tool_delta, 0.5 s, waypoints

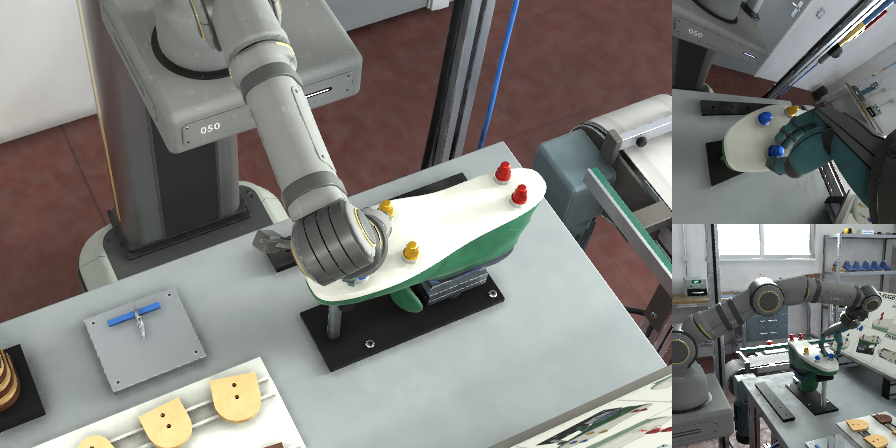R 77 1032 684, 0 100 0, 47 0 88, 22, tips 13 22 104, 20 57 105, 5 57 105. Base. Camera 1223, 4 81 58, 100 -5 0

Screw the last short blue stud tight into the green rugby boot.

R500500500500500500489t500506500i500493500m501493500 B500500500
